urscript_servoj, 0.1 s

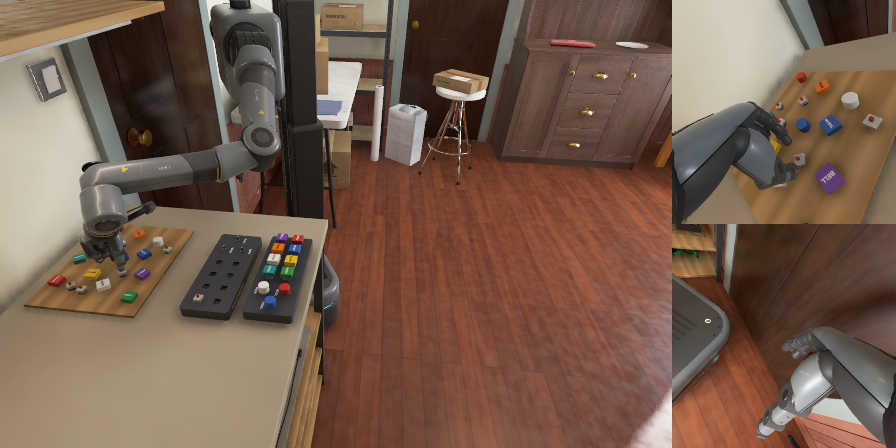R joints -59 14 0 98 45 -22 -40, 28 -368 568, -25 1 -97, 97 0 -25, 96, tips 17 -13 122, 29 106 123, 6 107 125, -18 107 121. L joints 5 55 6 82 87 -80 -67, 494 491 854, 0 1 -100, -54 84 1, 15, tips 17 -25 123, 25 -68 125, 6 -44 75, -13 -40 67. Torso joints 689. Base. Camera 271 1337 1468, -30 -76 -58, -93 36 1
servoj([-1.0262, 0.2368, -0.0008, 1.7023, 0.7911, -0.3892, -0.6955]) # right
rq_move(0) # right
set_thumb([0.017, -0.013, 0.122]) # right
set_index([0.029, 0.106, 0.123]) # right
set_middle([0.006, 0.107, 0.125]) # right
set_ring([-0.018, 0.107, 0.121]) # right
servoj([0.0904, 0.9549, 0.1037, 1.4265, 1.5171, -1.3892, -1.1771]) # left
rq_move(216) # left
set_thumb([0.017, -0.025, 0.123]) # left
set_index([0.025, -0.068, 0.125]) # left
set_middle([0.006, -0.044, 0.075]) # left
set_ring([-0.013, -0.040, 0.067]) # left
set_torso([0.689])
set_base([0.000, 0.000, 0.0000])

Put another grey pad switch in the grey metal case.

servoj([0.0877, 0.9512, 0.1033, 1.4258, 1.5146, -1.3838, -1.1795]) # left
rq_move(217) # left
set_ring([-0.013, -0.040, 0.066]) # left
set_base([0.000, 0.000, 0.0001])
